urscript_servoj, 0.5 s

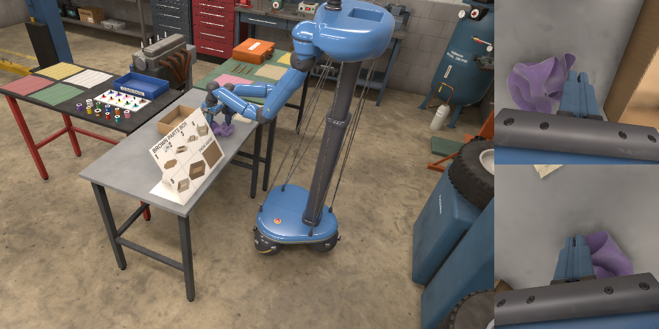R joints -32 26 68 0 -94 -48, 518 53 25, 0 0 -100, -98 18 0, 3. L joints -2 19 92 0 -104 -89, 568 202 93, 12 0 -99, 99 -1 12, 3. Torso joints 755. Base. Camera -237 1626 1093, 28 -73 -62, -91 -40 6
servoj([-0.5503, 0.4604, 1.1871, -0.0007, -1.6469, -0.8377]) # right
rq_move(248) # right
servoj([-0.0302, 0.3269, 1.6037, -0.0053, -1.8140, -1.5479]) # left
rq_move(248) # left
set_torso([0.755])
set_base([0.000, 0.000, 0.0000])

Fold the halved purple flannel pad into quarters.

servoj([-0.5209, 0.4665, 1.3082, -0.0464, -1.7111, -0.9793]) # right
rq_move(255) # right
servoj([-0.0301, 0.3265, 1.6036, -0.0053, -1.8129, -1.5481]) # left
rq_move(255) # left
set_base([0.000, 0.000, 0.0001])
